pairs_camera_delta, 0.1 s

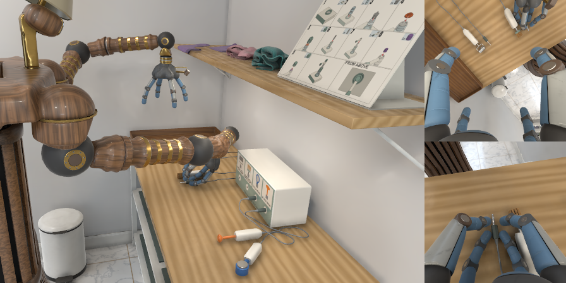R -108 174 1674, -68 72 17, 42 19 89, 32, tips 0 -26 179, 27 0 179, 2 25 179, -25 -1 179. L -232 -209 1769, -5 94 33, 49 32 -81, 195, tips 0 110 179, 110 0 179, 0 -110 179, -110 0 179. Base. Camera 1559, 5 -94 -34

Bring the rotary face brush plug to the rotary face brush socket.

R: position x=-1 y=+4 z=+1 rotation rx=-0.1 ry=-0.1 rz=+0.1 grip=-15 thumb thumb_x=+0 thumb_y=+6 thumb_z=+0 index index_x=-7 index_y=+0 index_z=-1 middle middle_x=-2 middle_y=-6 middle_z=+0 ring ring_x=+6 ring_y=+1 ring_z=+0 | L: position x=+0 y=+0 z=+0 | base forward=+0 left=+0 turn_left=+0.0
